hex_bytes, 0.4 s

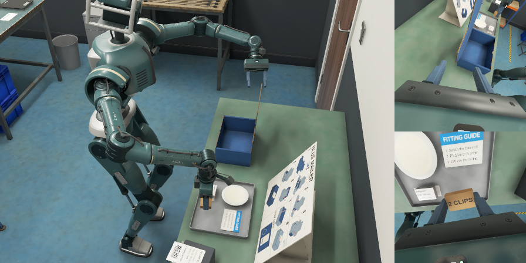R 28 1194 1013, 0 100 1, -9 0 -100, 60. L 274 1071 1608, 0 61 -79, -100 1 0, 64. Base. Camera 2080, 0 65 76, 100 1 0

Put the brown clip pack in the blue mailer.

87D5006C17F380F43E8B38008008008008008006AF800800800
